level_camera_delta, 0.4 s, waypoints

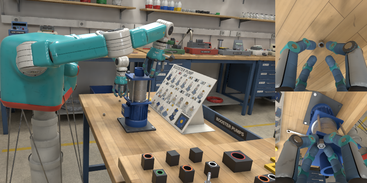R 79 229 1119, -17 98 7, -99 -17 2, 18, tips 0 -15 123, 15 0 123, 0 16 123, -15 0 124. L -79 453 1497, 0 100 0, 27 0 -96, 28, tips 0 20 123, 21 0 123, 0 -21 123, -21 0 123. Base. Camera 498, 2 27 96, 100 -7 0

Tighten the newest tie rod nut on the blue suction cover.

R499502499504465495491t500505498i492500497m500492498r509500497 L500500500500500500499t500500500i500500500m500500499r500500500 B500500500
